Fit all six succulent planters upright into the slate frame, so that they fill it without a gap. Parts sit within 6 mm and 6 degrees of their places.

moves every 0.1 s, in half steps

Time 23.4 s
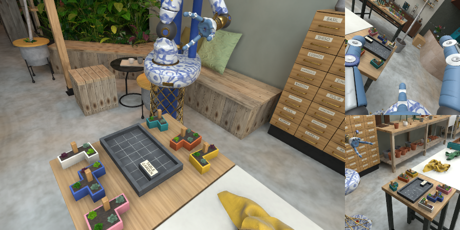C535 R522545469434512426425497566142t500418647i571541647m429541647e515473526

hold
B502497504
B508489516
B515479532
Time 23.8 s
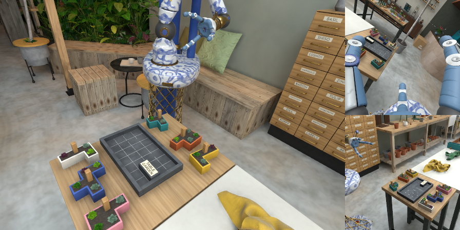C535 R522545468437512423423497563142t500418647i571541647m429541647e513473525

B523470546
B529464556
B533459564
B534457568
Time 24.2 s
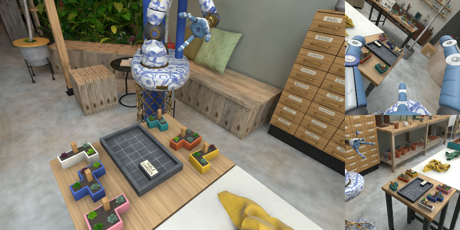C535 R517545462452512413413497548142t500418647i571541647m429541647e500473518

B534456569
B533459565
B529464557
B523470546
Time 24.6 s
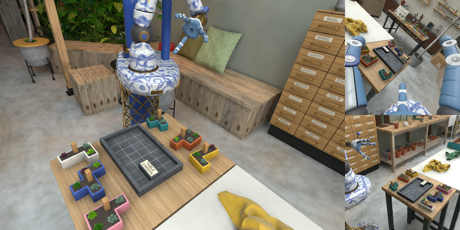C535 R514545455469512406405497531142t500418647i571541647m429541647e486473506

B516478533
B509488518
hold
hold
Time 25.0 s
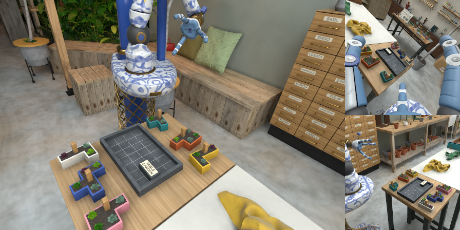C535 R513545453473512404404497526142t500418647i571541647m429541647e482473501

hold
hold
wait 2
Rt500501499i499500499m501500499
Rt500507502i491495503m509495503
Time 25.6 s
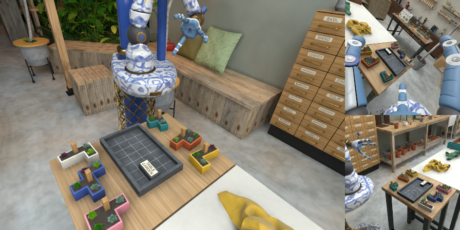C535 R513545453473512404404497527142t500418647i570541647m430541647e482473502

Rt500520506i484491505m516490505
Rt500522506i484490505m516490505
Ri483490504m517490504
Rt500509501i483490502m517491502
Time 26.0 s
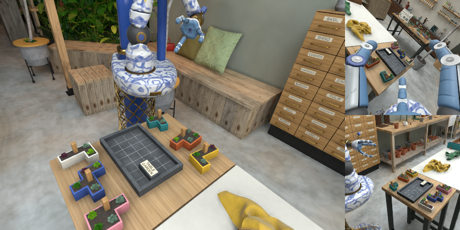C535 R513545453473512404404497527107t500440652i554531652m446531652e482473501

Rt500506500i483490501m517491501
Rt500506500i483490500m517491500
Rt500506499i483491499m516490499
Rt500507499i486492498m514492498
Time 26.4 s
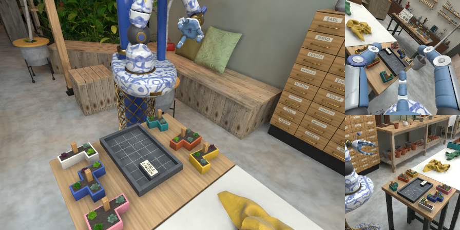C535 R513545453473512404404497527072t500447652i534520652m466520652e482473501

Rt500508498i490494498m510494498
Rt500509497i494496497m507496497
R501500498500502500500t500509497i495497497m505497497
R500502492502512499500t500509496i496498497m504498497
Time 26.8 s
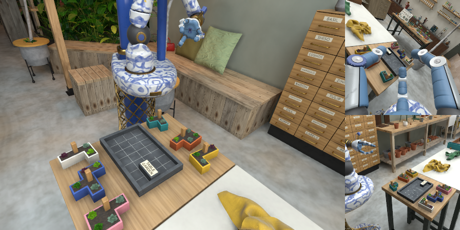C535 R513545453473512405404497527048t500458649i523513649m477513649e482473502

R502506484507524498500i496498497m504498497
R505510476509536496500i498499498
R504514470510546494500m501499499
R506516464510550493500
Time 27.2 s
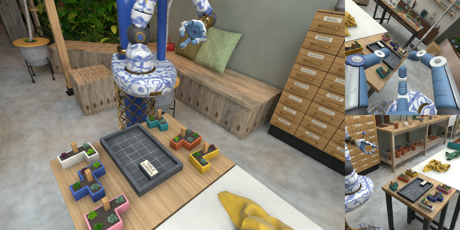C535 R513547449449519416414497551038t500464647i520511646m480512647e490476500

R505518462511552491500
R502518463511552491500
R502520463509552490500
R505520462508552488500
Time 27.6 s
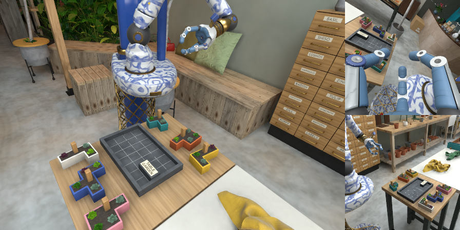C535 R513552441422529445442497581038t500464647i520512646m480511647e503481494

R503520461506552487500
R500522463504552487500e545534459
R500522463504552487500e540534455
R500522463502552486500e534534447
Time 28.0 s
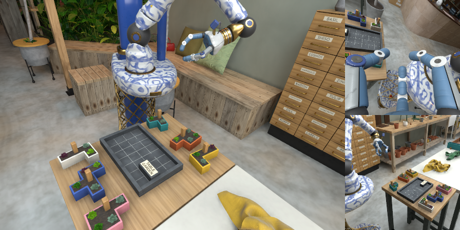C535 R514557434410539482479498598038t500464647i520512646m480511647e514489485

R499522460500552485500e525534441
R498522462500552485500e519536439
R498524464498552485500
R496524463496552486500
